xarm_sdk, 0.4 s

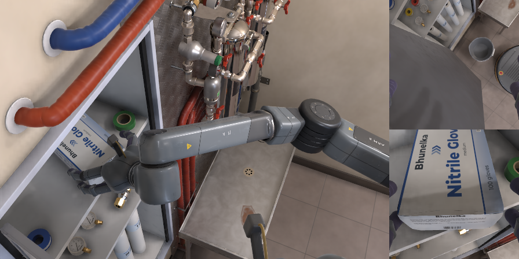R 867 -9 53, 77 -29 -57, -35 -94 0, 139, tips 22 -80 176, 22 78 176, -22 78 176, -22 -78 176. L 473 232 293, 39 -20 -90, -80 -55 -22, 151, tips 22 88 176, 22 -88 176, -22 -88 176, -22 88 176. Camera 444 404 890, 24 -56 -79, -92 -40 0
right.set_servo_cartesian([866.7, -9.5, 53.2, 179.5, -55.2, -20.1])
right.set_gripper_position(780)
right.move_thumb(22.1, -79.6, 176.2)
right.move_index(22.1, 78.5, 176.3)
right.move_middle(-22.1, 78.5, 176.3)
right.move_ring(-22.1, -78.5, 176.3)
left.set_servo_cartesian([472.7, 231.6, 293.2, -166.2, -22.0, -60.8])
left.set_gripper_position(850)
left.move_thumb(22.1, 87.6, 175.9)
left.move_index(22.1, -87.7, 175.8)
left.move_middle(-22.1, -87.7, 175.8)
left.move_ring(-22.1, 87.7, 175.8)

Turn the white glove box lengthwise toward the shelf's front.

right.set_servo_cartesian([879.9, -14.9, 38.1, 179.6, -55.4, -20.0])
right.set_gripper_position(707)
right.move_thumb(22.1, -72.5, 178.1)
right.move_index(22.1, 66.9, 178.3)
right.move_middle(-22.1, 66.9, 178.3)
right.move_ring(-22.1, -66.9, 178.3)
left.set_servo_cartesian([471.9, 231.8, 293.4, -166.2, -22.0, -60.8])
